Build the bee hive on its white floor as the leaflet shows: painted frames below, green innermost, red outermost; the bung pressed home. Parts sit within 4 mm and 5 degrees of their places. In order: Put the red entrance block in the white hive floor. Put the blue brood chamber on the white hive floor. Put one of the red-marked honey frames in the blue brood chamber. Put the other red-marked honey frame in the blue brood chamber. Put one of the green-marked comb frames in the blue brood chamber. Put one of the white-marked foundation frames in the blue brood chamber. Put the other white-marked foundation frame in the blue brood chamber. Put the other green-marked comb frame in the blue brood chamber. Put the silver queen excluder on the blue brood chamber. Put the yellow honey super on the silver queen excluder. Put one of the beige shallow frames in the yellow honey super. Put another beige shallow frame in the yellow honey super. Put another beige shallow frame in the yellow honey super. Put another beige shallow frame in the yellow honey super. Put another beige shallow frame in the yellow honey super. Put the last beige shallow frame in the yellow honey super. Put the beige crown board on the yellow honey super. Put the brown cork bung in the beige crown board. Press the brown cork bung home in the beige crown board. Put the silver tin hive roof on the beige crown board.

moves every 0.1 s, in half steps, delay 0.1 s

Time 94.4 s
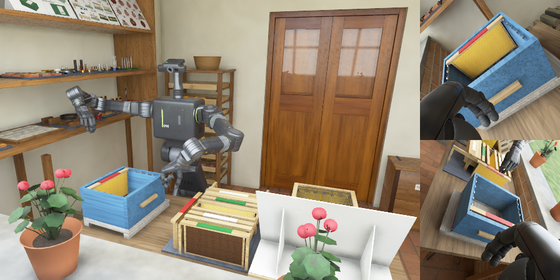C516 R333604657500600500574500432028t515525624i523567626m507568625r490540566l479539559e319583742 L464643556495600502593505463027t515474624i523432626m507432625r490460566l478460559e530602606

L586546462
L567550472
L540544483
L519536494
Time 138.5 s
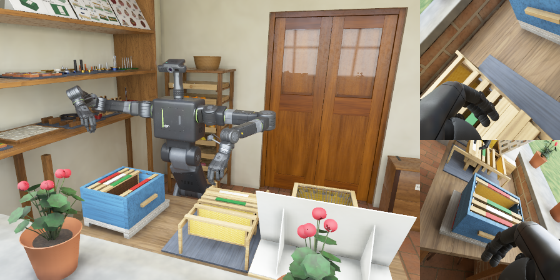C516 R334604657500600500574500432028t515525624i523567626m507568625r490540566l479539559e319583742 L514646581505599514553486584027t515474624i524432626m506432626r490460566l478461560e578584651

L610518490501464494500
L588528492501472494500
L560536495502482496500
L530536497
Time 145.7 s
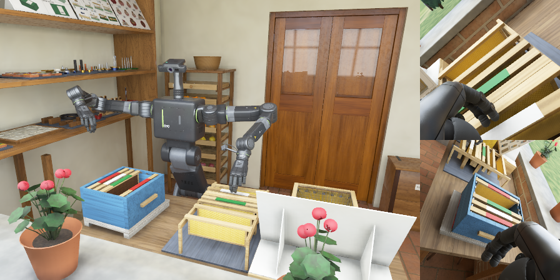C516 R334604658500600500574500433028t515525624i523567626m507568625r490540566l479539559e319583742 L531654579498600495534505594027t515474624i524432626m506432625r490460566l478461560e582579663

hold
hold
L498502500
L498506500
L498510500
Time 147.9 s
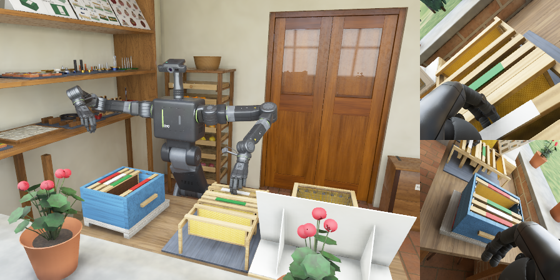C516 R334604658500600500574500432028t515525624i523567626m507568625r490540566l479539559e319583742 L532658581498600495534505594019t515472625i524438626m506437626r490460566l478461560e582578664

Lt501484495i498508497m500506497r500499498l501500498
Lt503474490i498512495m499510495r500500497
Lt503472489i498514495m499512495r500500497l501499497
Lt503472489i498515494m499513494r500500497
Lr500500497l501500498
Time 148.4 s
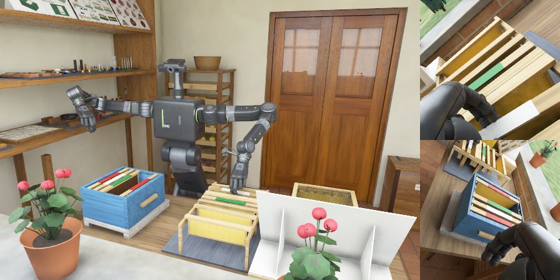C516 R334604658500600500574500432028t515525624i523567626m507568625r490540566l479539559e319583742 L532658581498600495534505594016t515469624i524438626m506437625r490460563l479460557e582578664

Lr500500497l500500498
Lr500500497l500500498
hold
Lr500499497l500499498
L500496498
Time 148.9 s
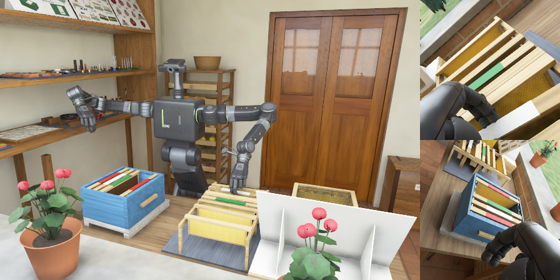C516 R334604658500600500574500432028t515525624i523567626m507568625r490540566l479539559e319583742 L532658581498600495534505594016t514469624i524439625m506437625r490460559l479460554e582578664

L500492498
L500478500r500499498l500499498
L498460500
L498434500
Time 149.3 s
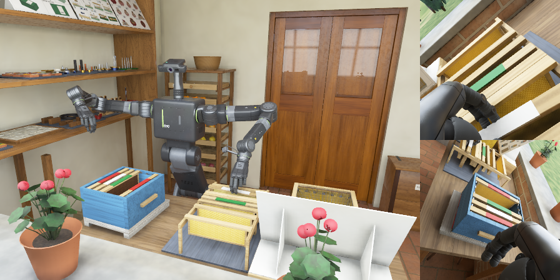C516 R334604657500600500574500432028t515525624i523567626m507568625r490540566l479539559e319583742 L532655581498600495534505594016t514469624i524439625m506437625r490458556l478458551e582578665

L500410500t504473489i497515495r499498499
L498390500
L498382500
L494380499e504502520
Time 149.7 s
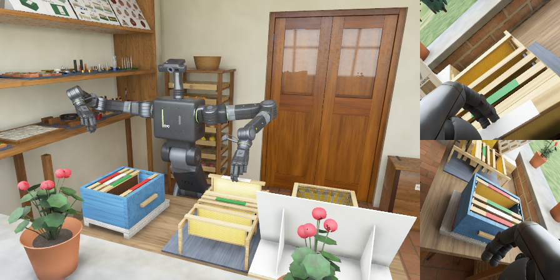C516 R334604658500600500574500432028t515525624i523567626m507568625r490540566l479539559e319583742 L532636581498600495534505594016t515469624i523438626m506437625r490457556l478458551e583575671

L488388499500504500500e503510506
L472404497500512500500
L449422498500520500500
L423444496500528500500
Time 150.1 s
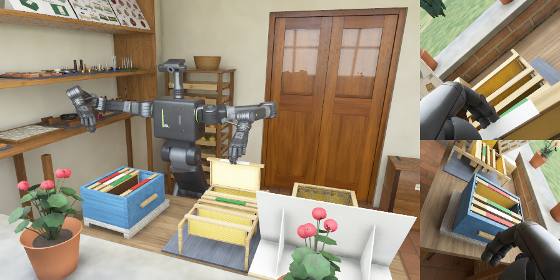C516 R334604658500600500574500433028t515525624i523567626m507568625r490540566l479539559e319583742 L527617581498600495541506591016t515469624i523438626m506437625r490457556l478458551e583577669

L405462496500536500500
L393470496500542500500
L391474496502542500500
L391474496500542500500
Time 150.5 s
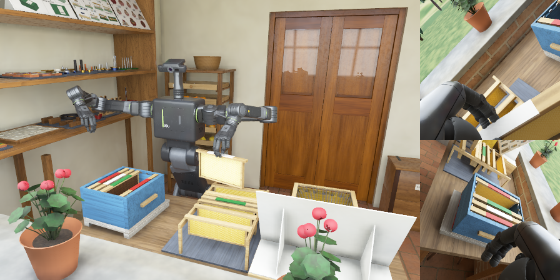C516 R334604658500600500574500432028t515525624i523567626m507568625r490540566l479539559e319583742 L508610581497600496562505578016t515469624i523438626m506437625r490457556l478458551e579581653

L389476498500542500500
L389476498500542500500
L389478498500542500500
L391482498500542500500
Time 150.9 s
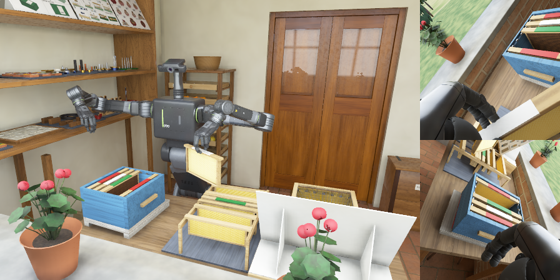C516 R334604657500600500574500432028t515525624i523567626m507568625r490540566l479539559e319583742 L486606580496600497582505558016t515469624i523438626m506437625r490457556l478458551e569588634

L391488498500544502500e424516414
L391494500500542502500
L391496500500542500500
L391498500500542500500
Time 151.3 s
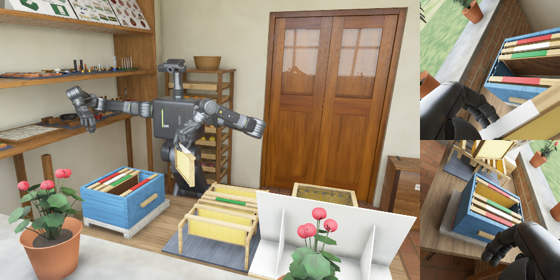C516 R334604657500600500574500432028t515525624i523567626m507568625r490540566l479539559e319583742 L465605580495600498594505532016t515469624i523438626m506437625r490457556l478458551e553591618

L391498498500544500500
L391500500500542502500
L393498500498542500500
L393498500498542500500e389496458
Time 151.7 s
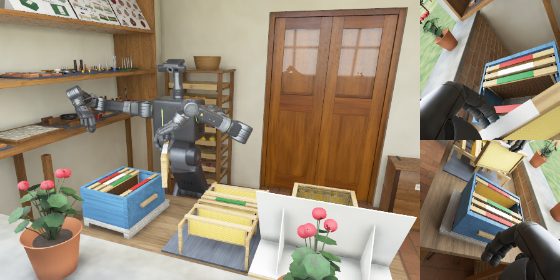C516 R333604657500600500574500432028t515525624i523567626m507568625r490540566l479539559e319583742 L444605579495600500600505504016t515469624i523438626m506437625r490457556l478458551e533592606

L393496500498542500500e383488465
L394498502500542502500e382486473
L396498502500542502500
L407508500500538502500
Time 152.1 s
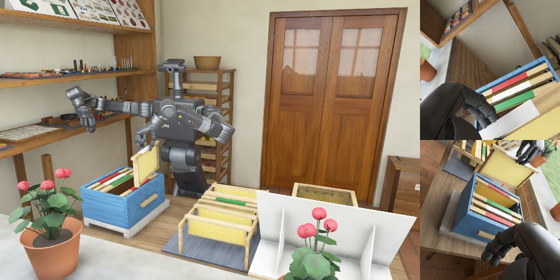C516 R333604657500600500574500433028t515525624i523567626m507568625r490540566l479539559e319583742 L423605579495600502597505476016t515469624i523438626m506437625r490457556l478458551e510590600

L426518500498530500500
L450538502498520500500
L474556501498512500500
L492576501
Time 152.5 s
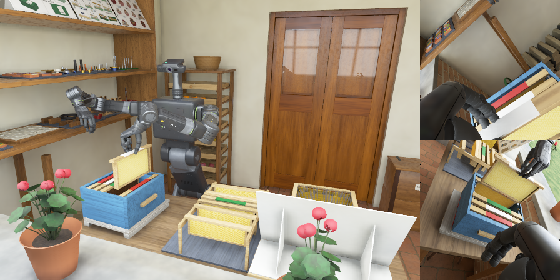C516 R333604657500600500574500432028t515525624i523567626m507568625r490540566l479539559e319583742 L411612579496600502592504461016t515469624i523438626m506437625r490457556l478458551e497592600

L500588500500502502500
L502594500t502473489i498516494m500513495
L502590502e511544507
L504580502
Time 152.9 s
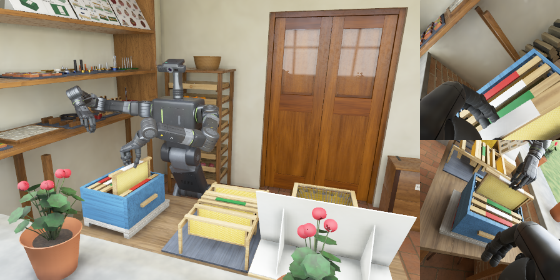C516 R333604657500600500574500433028t515525624i523567626m507568625r490540566l479539559e319583742 L411630578495600502591505460016t514469624i524438626m507437625r490457556l478458551e499602601

L504566502
L504548502
L502530502
L502514500
